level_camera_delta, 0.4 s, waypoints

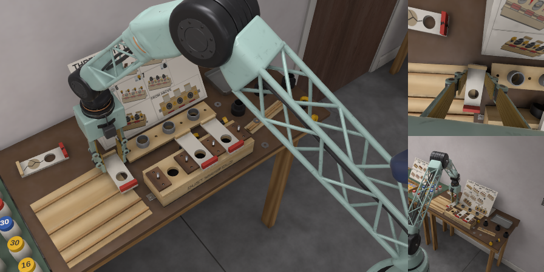R -274 1079 801, 0 100 0, 83 0 56, 55. Camera 1117, 1 77 64, 100 -1 0

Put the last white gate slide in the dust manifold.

R500492500500500500490
